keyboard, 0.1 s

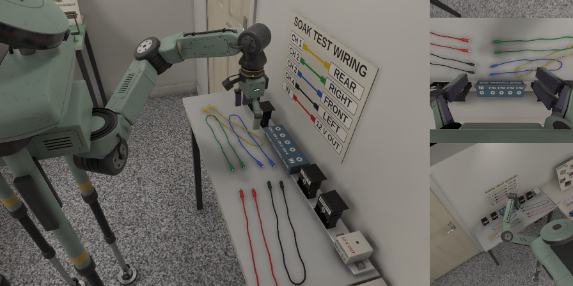R 102 558 758, 1 100 0, -26 0 96, 120. Base. Camera 756, 0 66 75, 100 1 0

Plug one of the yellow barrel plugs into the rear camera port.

> j1 x40
